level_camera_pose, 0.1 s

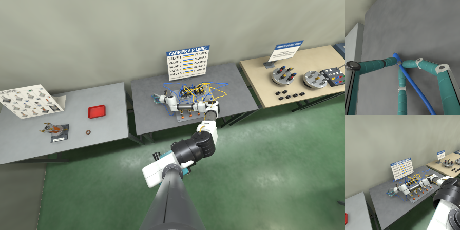R -198 1123 632, -65 62 45, 51 79 -35, 9, tips 0 -19 201, 6 4 199, -6 3 200. Base. Head -28 69. Camera 1140, 0 93 36, 100 0 0
R450781408435562545551579465009t500500500i500500500m500500500 B500500500 E500500

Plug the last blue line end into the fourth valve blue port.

R450781408435562545551579465003t500509499i499500500
